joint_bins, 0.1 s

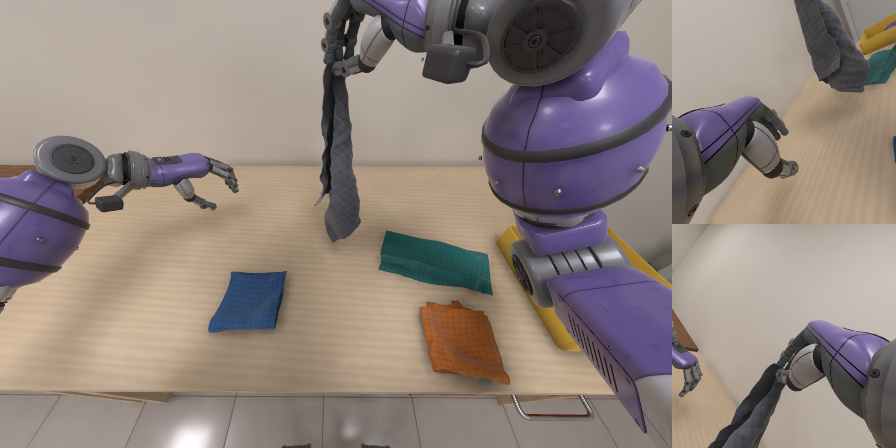R joints 84 22 -24 126 44 -74 22, 527 -1 1213, 54 46 -71, 54 46 71, 0, tips 16 43 122, 21 58 124, 4 57 125, -12 55 122. L joints 56 54 -15 96 90 -61 -36, 558 260 957, 23 -26 -94, -63 70 -34, 45, tips 15 -17 124, 21 -77 125, 4 -77 125, -13 -78 122. Torso joints 413. Base. Head 0 48. Camera 172 0 1291, 67 0 -74, 0 -100 0

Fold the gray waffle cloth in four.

128 128 128 128 128 128 128 0 128 128 128 128 128 128 128 128 128 128 128 128 128 128 128 128 128 128 128 120 128 128 128 128 128 128 128 128 128 128 128 128 128 128 128 128 128 128
